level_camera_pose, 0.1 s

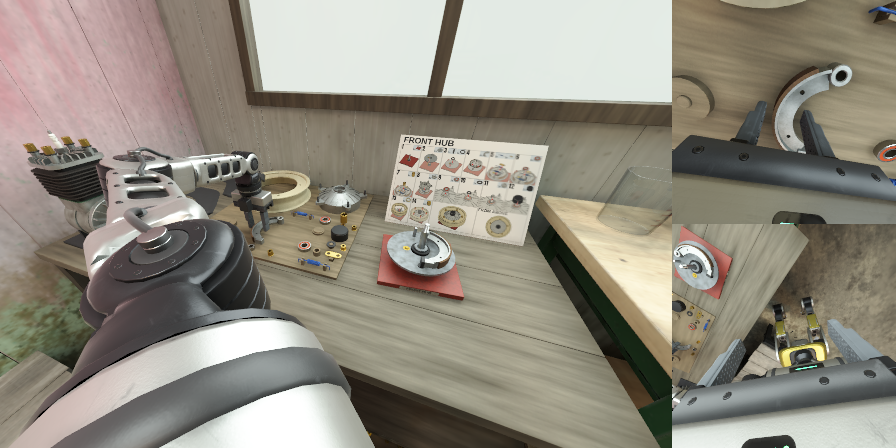R 246 -39 85, 0 100 0, 51 0 -86, 110. L -252 420 603, 0 100 0, 94 0 -33, 46. Base. Head 60 35. Camera 449, 0 57 82, 100 0 0
R562490271500600500551500414110 L437605401500600500594500467046 B500500500 E500500

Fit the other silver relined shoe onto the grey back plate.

E499500
